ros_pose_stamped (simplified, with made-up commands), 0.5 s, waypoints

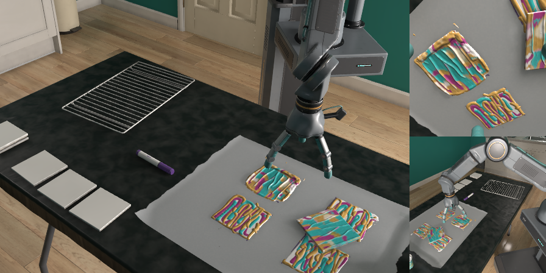R 611 -217 119, -3 1 -100, 93 -36 -3, 142, tips 0 -82 147, 71 41 147, -71 41 147. Camera 1498 -569 839, -81 10 -58, 12 99 2
pose: {position: {x: 0.6106, y: -0.2171, z: 0.1189}, orientation: {x: -0.824, y: -0.566, z: 0.009, w: 0.010}}
gripper: {position: 0.1421}
thumb: {thumb_x: 0.0000, thumb_y: -0.0818, thumb_z: 0.1467}
index: {index_x: 0.0707, index_y: 0.0407, index_z: 0.1467}
middle: {middle_x: -0.0707, middle_y: 0.0408, middle_z: 0.1467}

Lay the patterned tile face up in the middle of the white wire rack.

pose: {position: {x: 0.6952, y: -0.1611, z: 0.0833}, orientation: {x: -0.958, y: -0.287, z: 0.004, w: 0.014}}
